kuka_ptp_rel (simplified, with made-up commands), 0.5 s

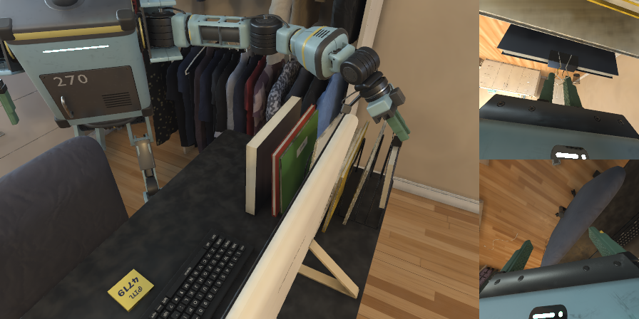R joints 134 40 -84 108 -71 102 -110, 448 -172 359, 0 0 -100, 0 100 0, 110. L joints 121 63 -101 41 75 -49 32, 610 782 257, 48 49 -73, -72 70 0, 19. Torso joints 414. Camera 1171 187 716, -76 22 -61, 28 96 0

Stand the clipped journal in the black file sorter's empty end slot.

R: PTP_REL {A1 0.16, A2 -0.03, A3 0.08, A4 -0.04, A5 0.09, A6 0.10, A7 0.04}
L: PTP_REL {A1 -6.88, A2 -5.12, A3 1.62, A4 -10.76, A5 7.75, A6 3.40, A7 -6.92}
L: GRIP(9.8)
SET_torso({t1 -0.8})
